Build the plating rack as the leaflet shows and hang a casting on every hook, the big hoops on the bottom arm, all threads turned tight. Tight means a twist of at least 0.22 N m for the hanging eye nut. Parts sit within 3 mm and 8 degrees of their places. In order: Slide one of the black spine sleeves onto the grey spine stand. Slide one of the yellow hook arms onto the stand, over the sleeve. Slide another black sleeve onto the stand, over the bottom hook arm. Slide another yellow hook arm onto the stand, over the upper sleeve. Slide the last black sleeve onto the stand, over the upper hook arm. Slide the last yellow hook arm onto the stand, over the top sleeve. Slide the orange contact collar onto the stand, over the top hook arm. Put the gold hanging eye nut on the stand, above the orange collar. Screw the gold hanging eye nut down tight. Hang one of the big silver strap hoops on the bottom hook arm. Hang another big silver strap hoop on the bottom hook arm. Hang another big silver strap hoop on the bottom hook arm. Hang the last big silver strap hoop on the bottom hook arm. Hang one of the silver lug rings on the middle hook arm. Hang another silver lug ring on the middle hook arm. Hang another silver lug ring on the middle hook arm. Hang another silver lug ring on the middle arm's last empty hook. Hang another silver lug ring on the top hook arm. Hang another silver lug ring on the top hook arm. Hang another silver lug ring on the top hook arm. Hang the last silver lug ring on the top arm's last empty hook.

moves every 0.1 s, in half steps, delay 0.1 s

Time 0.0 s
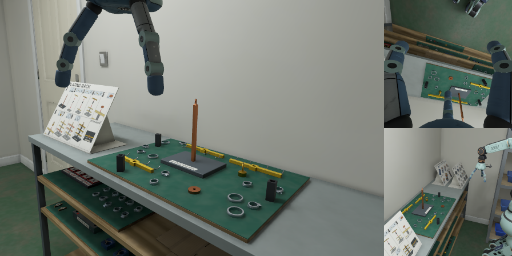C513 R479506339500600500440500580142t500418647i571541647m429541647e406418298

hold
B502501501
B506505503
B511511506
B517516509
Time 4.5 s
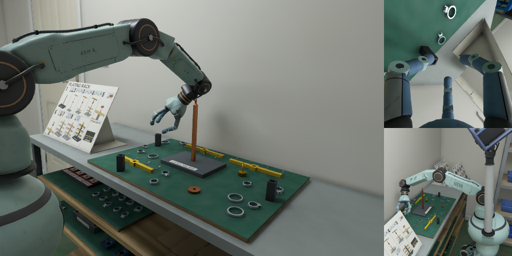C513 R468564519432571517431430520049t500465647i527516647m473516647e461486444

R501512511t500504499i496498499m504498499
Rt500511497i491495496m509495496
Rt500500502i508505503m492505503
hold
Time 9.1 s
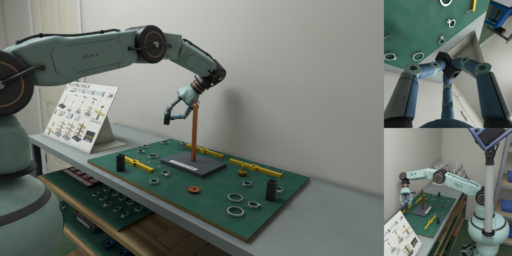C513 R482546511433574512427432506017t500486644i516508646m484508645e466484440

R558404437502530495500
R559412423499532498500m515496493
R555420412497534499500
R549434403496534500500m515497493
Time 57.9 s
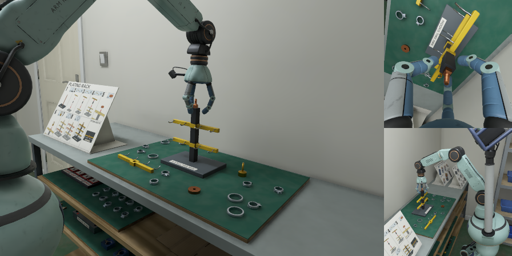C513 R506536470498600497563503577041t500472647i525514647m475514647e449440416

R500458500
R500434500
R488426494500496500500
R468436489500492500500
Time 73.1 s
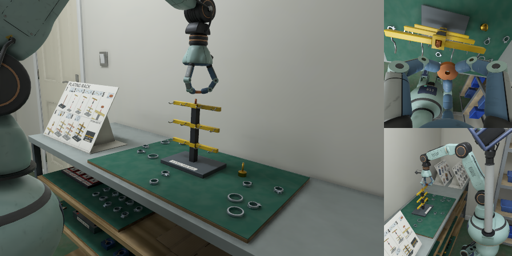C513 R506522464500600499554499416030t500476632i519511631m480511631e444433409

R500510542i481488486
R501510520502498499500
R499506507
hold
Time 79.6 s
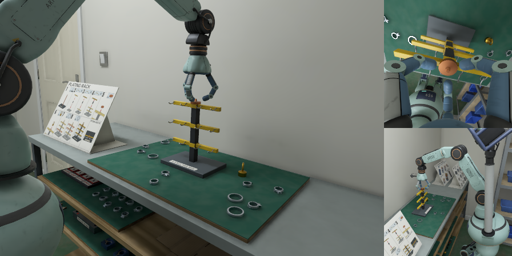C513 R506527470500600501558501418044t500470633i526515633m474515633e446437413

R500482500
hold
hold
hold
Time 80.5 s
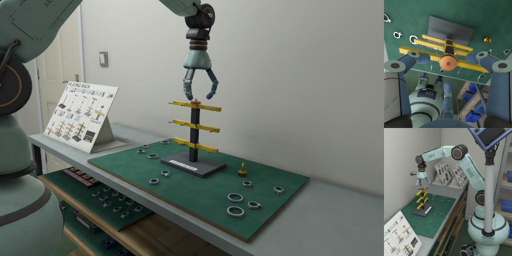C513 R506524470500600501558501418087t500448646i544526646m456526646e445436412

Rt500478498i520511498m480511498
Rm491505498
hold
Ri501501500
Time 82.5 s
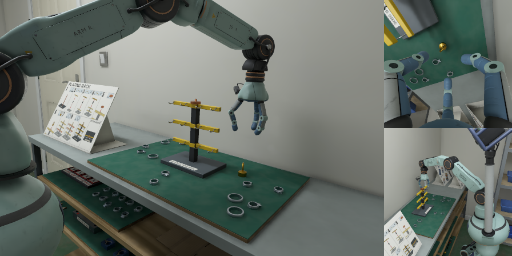C513 R551551454499600500600501498060t500455647i529517647m470517647e476465414

R484594485502480499500t500512500i497498500m503498500
R484566490500492500500t500502500i495497499m505497499
R488544494t500509497i485491494m515491494
R493524499t500503499i497498499m503498499
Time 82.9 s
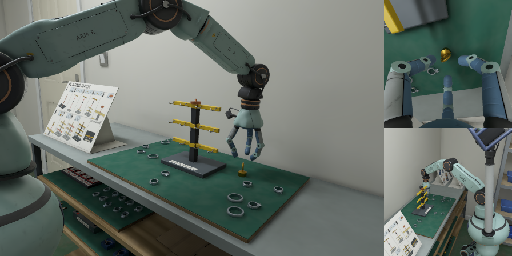C513 R548570451500600500599500513039t500467646i522512645m479512645e478469415

Rt500511497i491495496m509495496
Rt500500502i508504503m492505503
Rt500499502
hold
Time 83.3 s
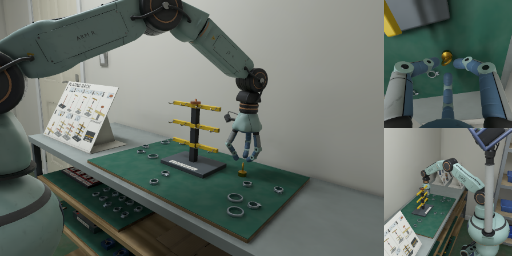C513 R547571451500600500599500513032t500473646i520511645m481511645e478469415

R499510498i503502501
R498528496500502500500
R498542496
R499548498
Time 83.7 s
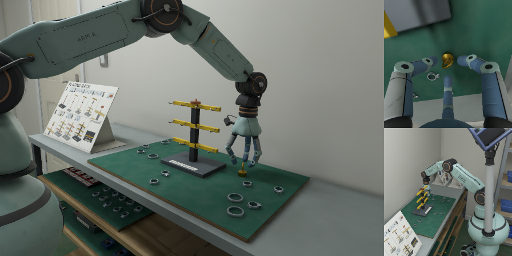C513 R547575450500600500599500512042t500471647i525514646m475515647e479470416

R499544498
R500528500501502497500
R500516500
R500506500500500500500
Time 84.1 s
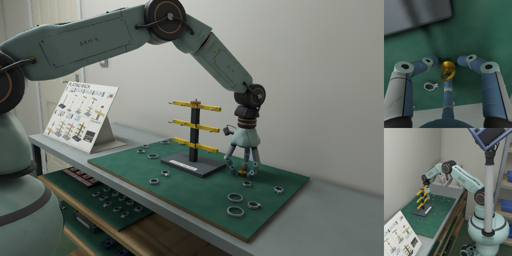C513 R547583450501600500599499511042t500471647i525514646m475515647e480474416

hold
hold
Rt500512500i490494500m510494500
hold
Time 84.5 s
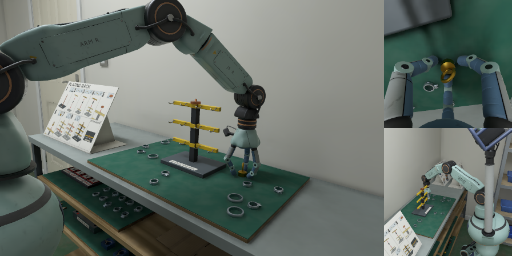C513 R547583450500600500599500511041t500471647i525514647m475515647e481475417

Rt500513500i489494500m511494500
Rt500503498i497498498m504498498
Rt500510494i487493492m512493492
Rt500517489i479487485m521487485
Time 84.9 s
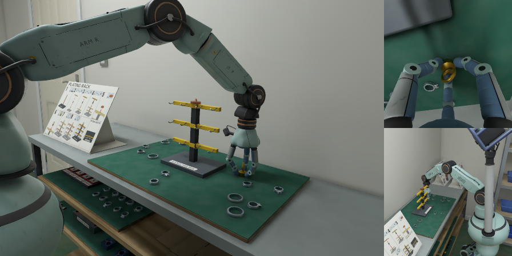C513 R547583450500600500599500511024t500480647i518510647m483510647e481475417

R500492500t500516491i480488487m520488487
R500478500t500513494i484491491m516490491
R501454502500498500500
R503426505500494500500
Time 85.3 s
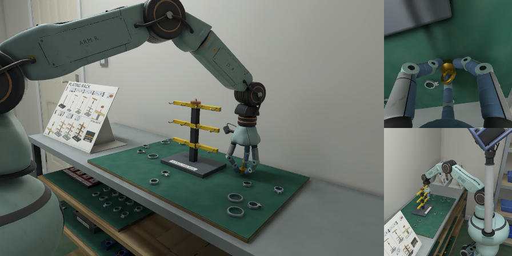C513 R547578450500600500599500512022t500481646i516509646m484510646e480472416

R504406513500478500500t500515492i481489489m518489489
R508400525500450500500t500518491i479488487m521488487
R507404534500428500500t500520490i477487485m523486485
R502414537500414500500t500519490
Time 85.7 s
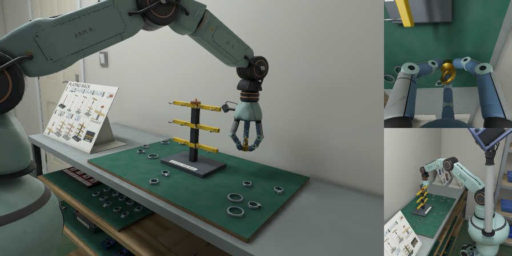C513 R548560454501600500593499537022t500481646i516509645m484510646e477466415

R493420537500406500500
R484422536500404500500
R473426533498404501500
R464430531498404501500
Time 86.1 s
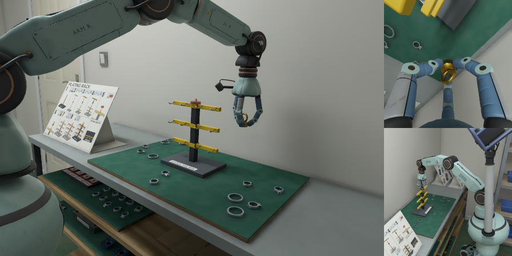C513 R545540463500600500538500593021t500481646i516509645m484510646e472462418

R453430527500404500500
R442436523500406500500
R435444518500406500500
R431450513501406502500
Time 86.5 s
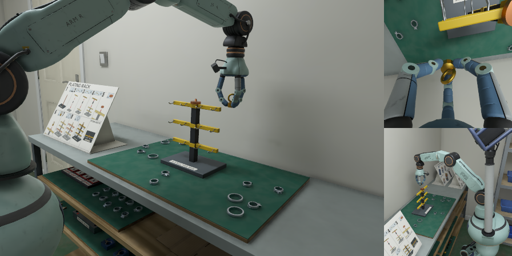C513 R535527468501600500475500597021t500481646i516509645m484510646e465454418

R425454509499404503500
R421464507498408501500
R422476504500416500500
R426488502500430500500
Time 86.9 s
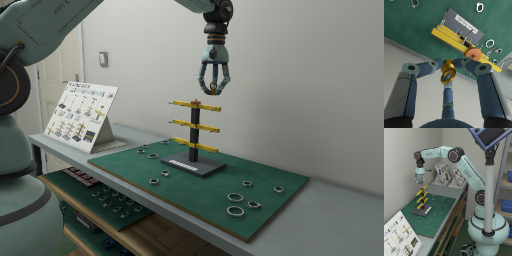C513 R518519470500600500418500557021t500481646i516509645m484510646e454443415

R440498500500452500500
R461506501501476502500
R479508501499492503500
R492506502498498501500
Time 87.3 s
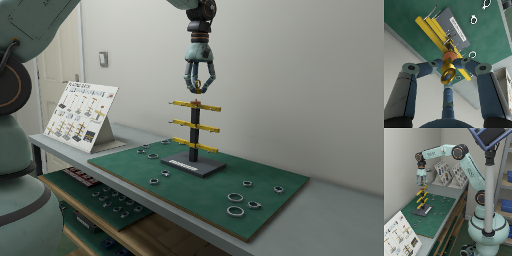C513 R506519470500600501404500529021t500481646i516509645m484510646e445435412

hold
hold
hold
R501508497501502502500
R501518497
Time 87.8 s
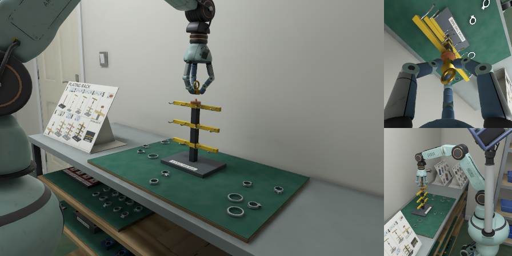C513 R506519470500600500404500529021t500481646i516509645m484510646e445435412

R501518497
R500514500
R500510500
R500508500
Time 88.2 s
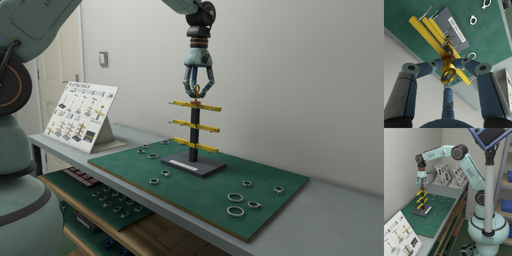C513 R506523470499600500404499530021t500481646i516509645m484510646e446436412

R500504500i478486485m522485485
R500502500
hold
hold
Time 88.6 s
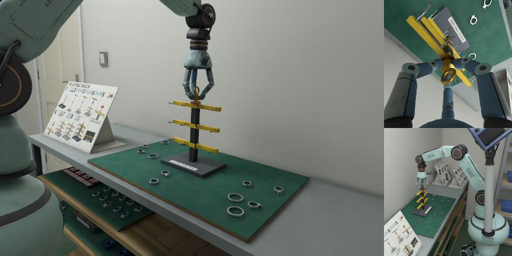C513 R506524470499600500404499530021t500482646i516509645m483510646e446436413

R502498499500548500500
R499498498500594500500
R499498498500608500500
R499498498500610500500
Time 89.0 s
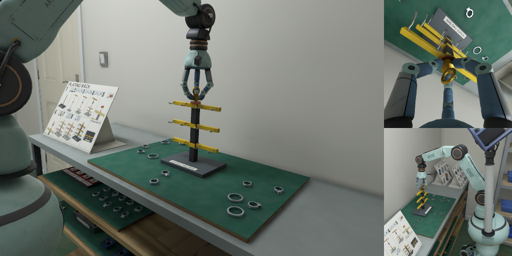C513 R506524470500600501420499560021t500482646i516509645m484510646e446436412

R500498500500608500500
R500498500500610500500
R500498500500608500500
R500498500500608500500
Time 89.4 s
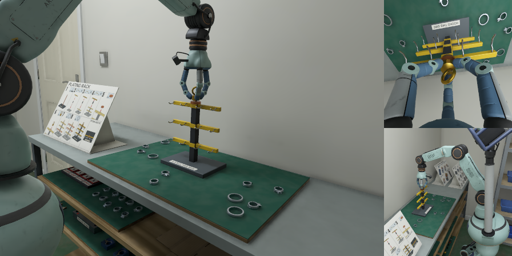C513 R506524470501600501492499600021t500482646i517508645m484510646e445436412

R500498500500610500500
R500498500500608500500
R500498500500608500500
R500498500500610500500
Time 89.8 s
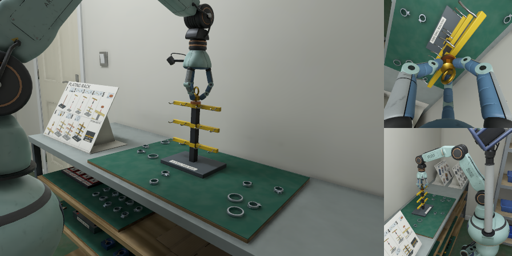C513 R506524470501600500575499566021t500481646i517508645m484510646e445436413

R500498500500610500500
R500498500500608500500
R500498500500610500500i477487485m521484485
R501498502500608500500
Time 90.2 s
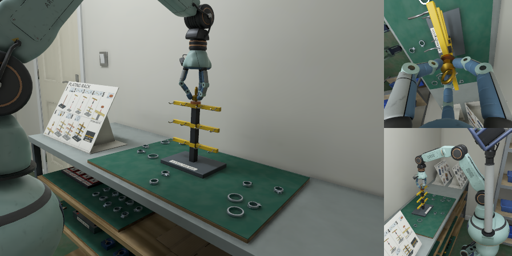C513 R506524470501600499600499499021t500481646i517508645m484510646e445436413

R501498502500610500500
R502498499500608500500
R502498499499608498500
R500498500499608498500
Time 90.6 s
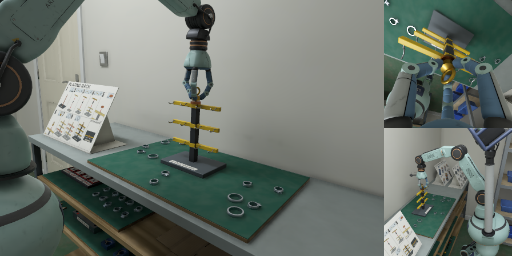C513 R506524470499600499566500425021t500481646i516509645m483509646e446437413

R500498500500612500500
R502500499500608500500
R502500499499610498500
R502498499499602498500
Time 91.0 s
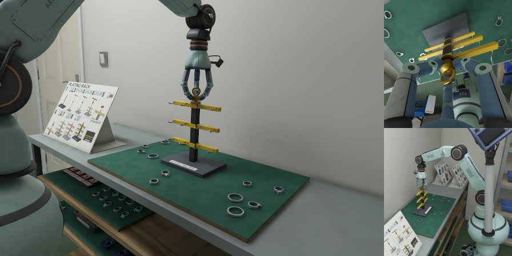C513 R506524470499600500490500400021t500481646i516509645m483509646e446437413

R502498499500562500500
R502498499500524500500
hold
hold
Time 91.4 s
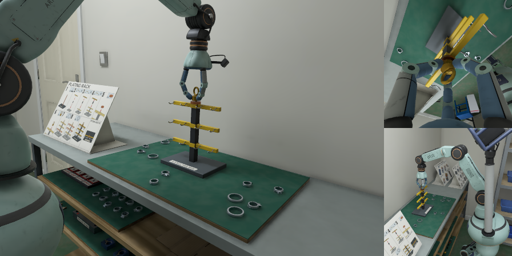C513 R506524470500600500444500417021t500481646i516509645m483509646e446436413

R502500499500494500500t500515493i483490490m517487489
R502500499500482500500t500505498i494496497m506495497
R500498500500444500500t500499500i501500500m499501500
R500500500500404500500t500497500i503501500m498502500
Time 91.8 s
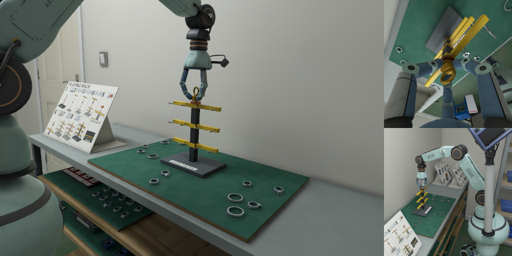C513 R506524470500600500448500414022t500481646i516510645m482509646e446436413

R500500500500388500500t500496500i505501500m497503500
R500500500500382500500t500493500i507503500m495504500
R500500500500384500500i505503501
R500500500500384500500
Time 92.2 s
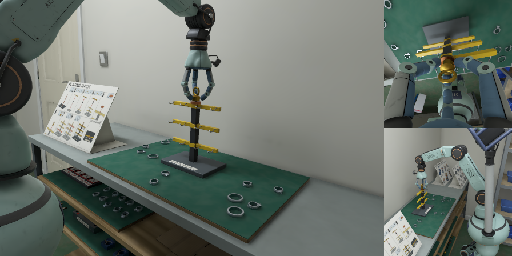C513 R506524470500600500526500403032t500476646i520511646m479512646e446436413

R500498500500382500500i502501501
R500498500500382500500
R500500500500384500500
R500500500500382500500
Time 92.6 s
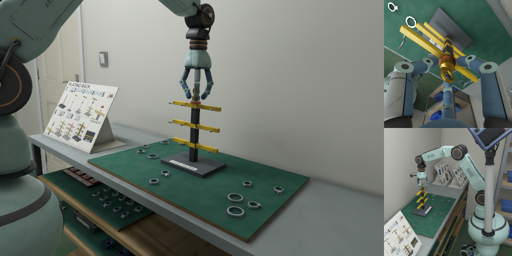C513 R506524470501600499591499459039t500472646i524513647m476514646e445436413

R500500500500384500500
R500500500500384500500
R500500500500384500500
R500500500500384500500
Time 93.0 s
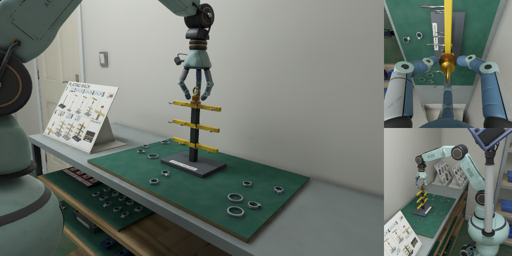C513 R506524470501600500589499546040t500472646i524513647m476514646e445436412

R500500500498384501500
R500500500498384501500
R500500500500384500500
R500498500500384500500
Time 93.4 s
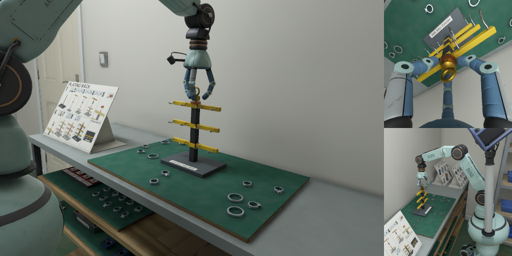C513 R506524470501600500519500598040t500472646i524513647m476514646e445436413

R500498500500382500500
R500500500500384500500
R500500500500384500500
R500500500500384500500
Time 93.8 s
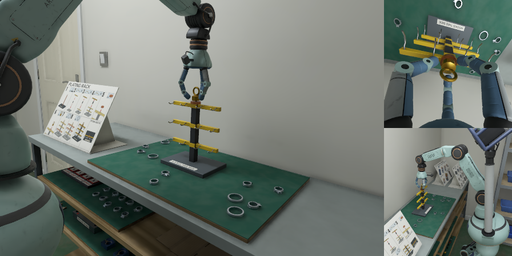C513 R506524470500600501428500569040t500472646i524513647m476514646e446436412

R500500500500384500500
R500500500500382500500
R500500500500382500500
R500500500500392500500
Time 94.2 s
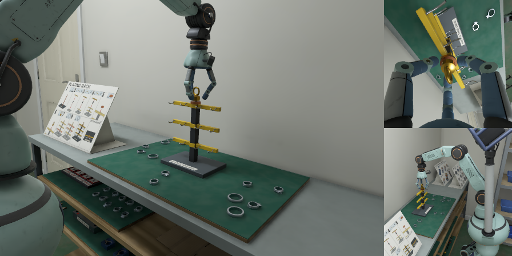C513 R506524470500600500400500498040t500472646i524513647m476514646e446436413

R500500500500432500500
R500500500500478500500
hold
hold
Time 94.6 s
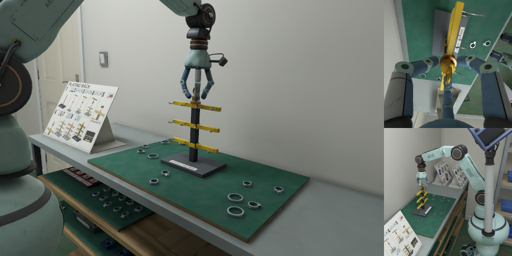C513 R506524470500600500414499448040t500472646i524513647m476514646e446436413

Rt500511500i489494500m510495500
R498500501
Rt500511500i490494499m510495500
R500498500500508500500t500499500i498499499m501500500
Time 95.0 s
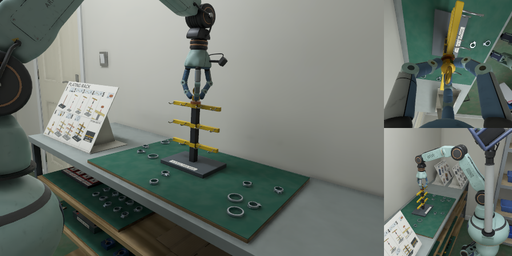C513 R506524470500600500414499449025t500480647i518510648m482510647e446436413

R500500500500548500500t500507496i488494493m510494494
R500500500500594500500t500515492i478488487m519488488
R501500502500614500500t500521488i472486481m525484482
R501498502500616500500t500520489i472487482m524484483
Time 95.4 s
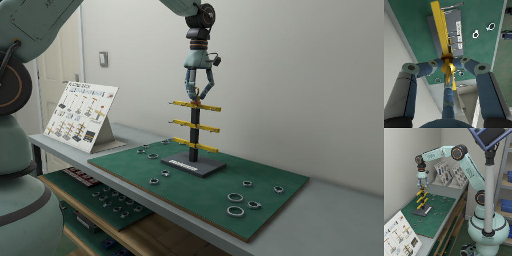C513 R506524470499600500400499494022t500481646i517508647m484511646e446436413

R501498502500618500500
R501498502500620500500t500519490m523483484
R501498502500618500500
R501498502500618500500
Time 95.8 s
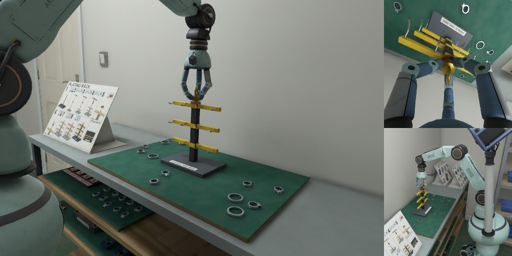C513 R506524470500600500433499574021t500482645i517508646m484511646e446436413

R501498502500618500500
R501498502500616500500i472488482m522482484
R501498502499620498500
R501498502499620498500
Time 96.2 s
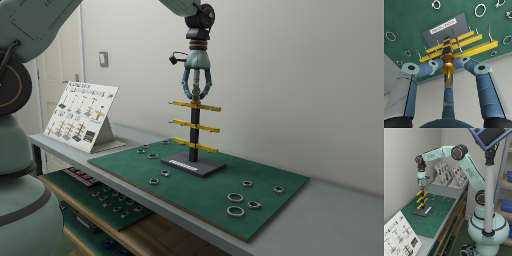C513 R506524470500600500527500596021t500482645i517508646m484511646e445436413

R503498501500618500500
R503498501500618500500
R503498501500618500500i472489483m522482484
R502498499499618498500
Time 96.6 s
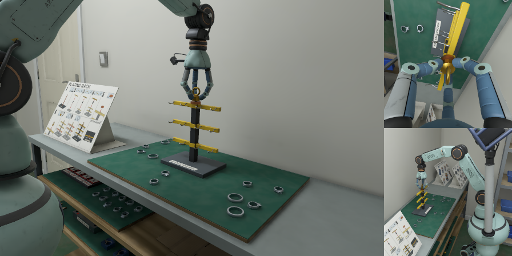C513 R506524470500600500587500549021t500481646i516508646m484510646e445436413

R502498499499620498500
R502498499500618500500
R502498499500618500500
R500498500500618500500
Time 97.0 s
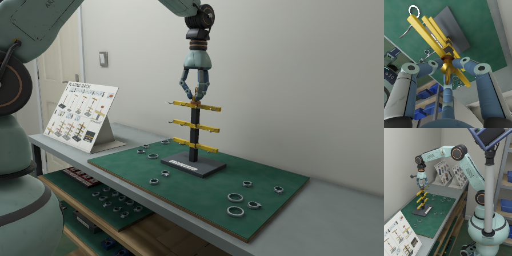C513 R506524470500600499588500452021t500481646i516508646m483509646e446437413

R499498498499618498500
R499498498499616498500
R499498498500616500500
R499498498500618500500
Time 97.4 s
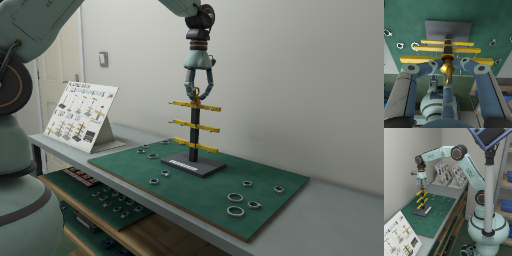C513 R506524470500600500517500401021t500481646i515509646m483509646e446436413

R498498501500618500500
R498498501500610500500
R498498501500570500500
hold
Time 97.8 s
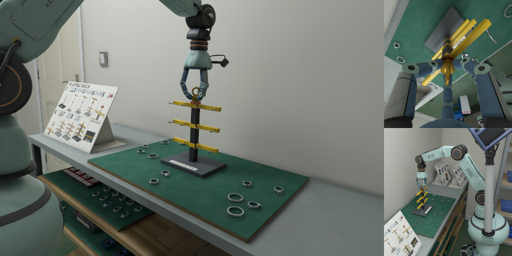C513 R506524470500600500449500414021t500481646i515509646m483509646e446436413

R499498503500504500500
Ri474488484
hold
R499498503500498500500t500515493i480490489m519486489
R498498501500494500500t500505498i493497497m507495497
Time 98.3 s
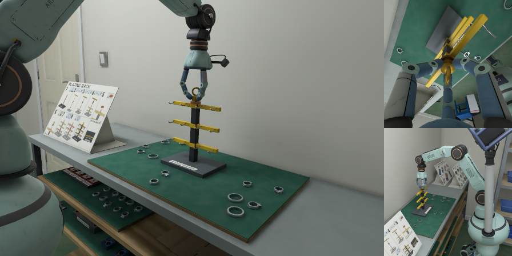C513 R506524470500600500444500417021t500481646i515509646m483509646e446436413

R498498501500484500500t500499500i501500500m499500500
R498498501500444500500t500497500i502502500m497501500
R498500501500404500500t500495500i503502500m496503500
R500500500500386500500t500492500i507504499m494505500
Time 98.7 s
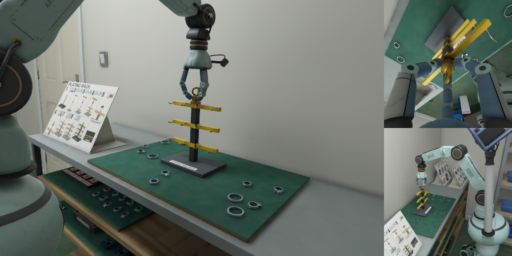C513 R506524470500600500462500408026t500479646i518510647m481510647e446436413

R500500500500386500500t500494500i508504499m496503500
R500500500500382500500i505503500
R500500500500384500500i502501500
R502500499500384500500
